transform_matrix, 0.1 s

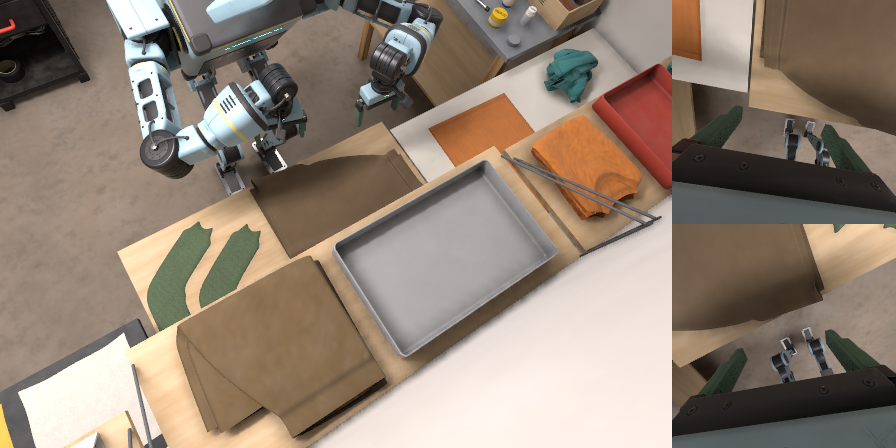R 425 -54 935, 5 -2 -100, -23 -97 1, 110. L 486 224 937, 5 3 -100, -4 -100 -3, 110. Base. Camera 999 -355 1988, -25 27 -93, 52 85 10
right matrix: 0.972 -0.231 0.050 0.425 -0.230 -0.973 -0.018 -0.054 0.053 0.006 -0.999 0.935; gripper: 0.110
left matrix: 0.998 -0.037 0.053 0.486 -0.039 -0.999 0.029 0.224 0.052 -0.031 -0.998 0.937; gripper: 0.110
base: 0.000 0.000 0.000

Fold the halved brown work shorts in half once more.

right matrix: 0.972 -0.231 0.049 0.426 -0.230 -0.973 -0.016 -0.056 0.051 0.005 -0.999 0.934; gripper: 0.109
left matrix: 0.998 -0.037 0.052 0.487 -0.039 -0.999 0.030 0.222 0.051 -0.032 -0.998 0.937
base: 0.018 -0.015 0.003
